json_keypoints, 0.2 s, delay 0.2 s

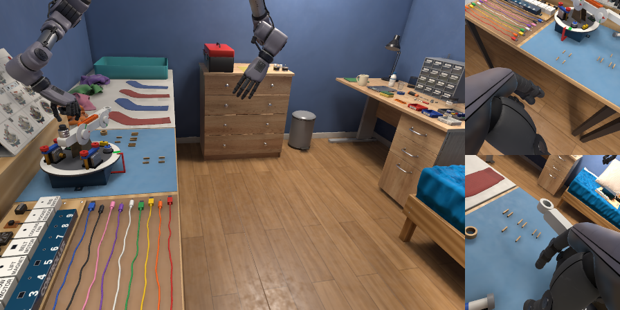R 219 -482 149, -10 -6 -99, -9 99 -5, 27, tips 15 17 124, 23 74 126, 5 43 74, -11 40 66, -27 37 60. L 180 210 268, -53 -26 -81, -77 55 32, 96, tips 15 12 123, 26 -105 124, 5 -106 125, -16 -106 122, -40 -102 103. Base. Camera 1363 -75 568, -87 19 -46, 19 98 5
{"right": {"points": [230.3, -474.6, 268.2, 220.9, -505.1, 150.1, 216.6, -458.2, 147.8], "thumb": [15.3, 16.6, 124.4], "index": [22.9, 74.1, 125.7], "middle": [5.0, 43.4, 74.2], "ring": [-11.3, 39.6, 66.0], "little": [-27.0, 37.2, 59.8]}, "left": {"points": [243.0, 241.9, 365.4, 135.1, 242.5, 287.2, 224.2, 178.5, 249.7], "thumb": [15.0, 12.0, 123.1], "index": [25.9, -105.4, 124.4], "middle": [5.0, -106.2, 125.3], "ring": [-16.1, -106.3, 121.7], "little": [-39.7, -102.0, 103.2]}, "base": [0.0, 0.0, 0.000]}

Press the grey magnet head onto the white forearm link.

{"right": {"points": [203.5, -471.9, 203.5, 202.4, -516.7, 89.9, 183.8, -476.7, 83.1], "thumb": [15.3, 19.2, 124.2], "index": [22.7, 73.9, 125.5], "middle": [5.0, 43.4, 75.2], "ring": [-11.4, 40.1, 65.5], "little": [-26.9, 38.2, 59.8]}, "left": {"points": [243.2, 242.3, 365.4, 135.3, 242.7, 287.3, 224.5, 178.7, 249.8]}, "base": [0.0, 0.3, 0.000]}
